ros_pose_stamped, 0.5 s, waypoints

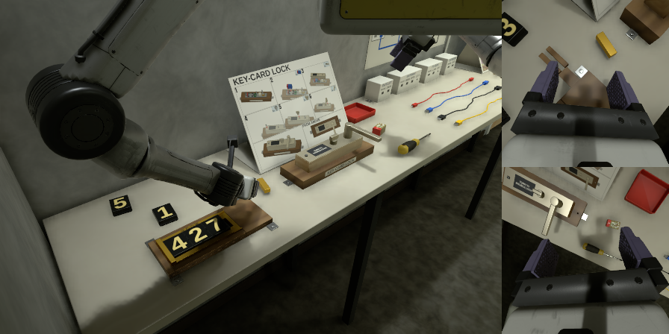R 540 -112 298, 11 46 -88, 98 -18 3, 94. L 171 310 81, 80 -5 -59, -14 -98 -11, 75. Base. Camera -523 172 604, 82 13 -55, 13 -99 -3
right_pose: {position: {x: 0.5396, y: -0.1119, z: 0.2979}, orientation: {x: -0.742, y: -0.625, z: -0.193, w: 0.145}}
right_gripper: {position: 0.0940}
left_pose: {position: {x: 0.1706, y: 0.3095, z: 0.0807}, orientation: {x: -0.888, y: 0.089, z: -0.450, w: 0.015}}
left_gripper: {position: 0.0747}
base: {forward: 0.0000, left: 0.0000, turn_left: 0.000}

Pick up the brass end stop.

right_pose: {position: {x: 0.5398, y: -0.1119, z: 0.2981}, orientation: {x: -0.742, y: -0.625, z: -0.194, w: 0.145}}
left_pose: {position: {x: 0.2292, y: 0.2781, z: 0.0790}, orientation: {x: -0.832, y: 0.331, z: -0.422, w: -0.145}}
base: {forward: -0.0001, left: -0.0001, turn_left: 0.000}
